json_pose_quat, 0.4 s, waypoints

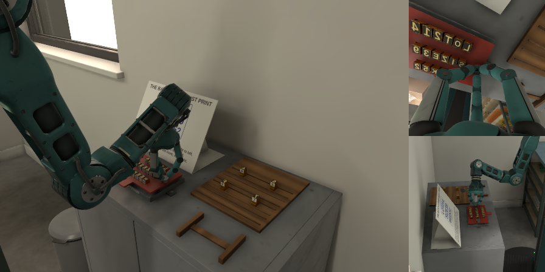R 390 158 958, 0 0 -100, 12 -99 0, 13, tips 0 -15 153, 13 7 152, -13 7 153. Base. Camera 89 -520 1426, 49 76 -43, 84 -54 0
{"arm": {"position": [0.390, 0.158, 0.958], "rotation": [0.001, 0.998, 0.062, 0.002], "gripper": 0.013, "thumb": [0.000, -0.015, 0.153], "index": [0.013, 0.007, 0.152], "middle": [-0.013, 0.007, 0.153]}, "base": [0.000, 0.000, 0.000]}

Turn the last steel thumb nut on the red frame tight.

{"arm": {"position": [0.390, 0.158, 0.950], "rotation": [0.002, 1.000, 0.017, 0.002], "thumb": [0.000, -0.015, 0.152], "index": [0.013, 0.008, 0.152], "middle": [-0.013, 0.008, 0.153]}}
